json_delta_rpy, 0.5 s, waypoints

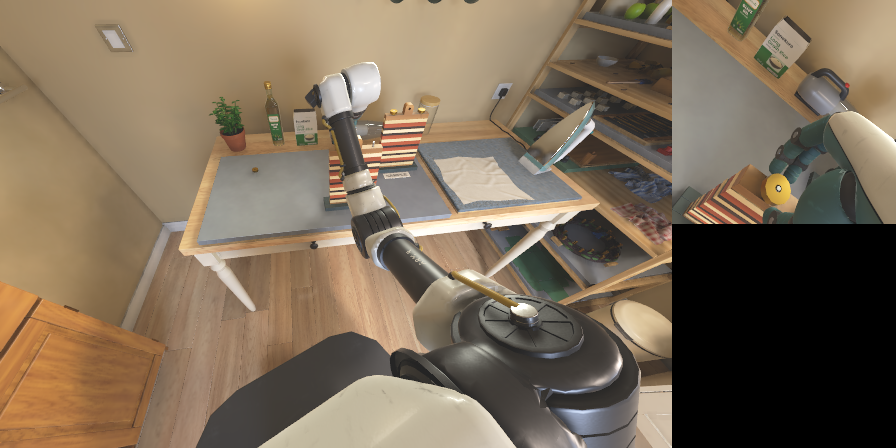R 618 -353 291, 0 0 -100, 96 -27 0, 27, tips 12 25 124, 24 67 125, 7 68 126, -10 42 56, -22 42 51. Base. Head -29 49. Camera 81 -41 666, 55 -31 -78, -48 -88 2

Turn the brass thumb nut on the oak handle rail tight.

{"arm": {"position": {"x": 0.0, "y": 0.1, "z": 0.1}, "grip": 0.37, "thumb": {"thumb_x": 2.1, "thumb_y": -4.0, "thumb_z": 0.0}, "index": {"index_x": -0.7, "index_y": 4.7, "index_z": 0.0}, "middle": {"middle_x": 0.1, "middle_y": 4.4, "middle_z": -1.0}, "ring": {"ring_x": 0.1, "ring_y": -1.4, "ring_z": 7.1}, "little": {"little_x": 1.0, "little_y": -3.2, "little_z": 7.6}}}
